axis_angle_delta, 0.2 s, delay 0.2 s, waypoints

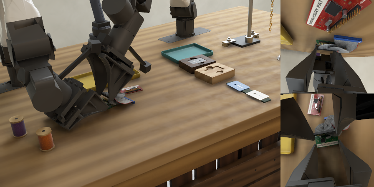R 347 -203 874, -7 57 -82, 99 13 0, 54. L 343 -174 887, 12 -71 -70, 99 12 4, 47. Camera 1060 -512 1265, -77 46 -44, 55 83 -8

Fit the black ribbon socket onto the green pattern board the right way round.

right position: 0.1 0.0 -0.1; rotation: -0.33 -0.33 0.88 0.2; gripper: 5.0
left position: -0.1 0.1 -0.6; rotation: 0.10 -0.76 0.64 0.5; gripper: 4.4
